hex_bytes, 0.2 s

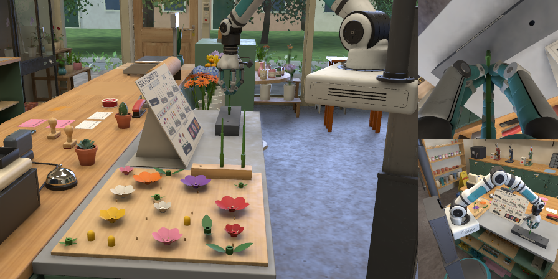R 86 341 1844, 0 100 0, -100 0 8, 11, tips 0 -14 147, 13 -4 147, 8 10 147, -7 11 147, -13 -3 147. Base. Camera 484, 0 29 96, 100 -1 0

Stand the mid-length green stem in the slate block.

800800800800800800DB48007EA7FD80F7F97FE80B8127FA7F280E7FD7EB7F97FE800800800
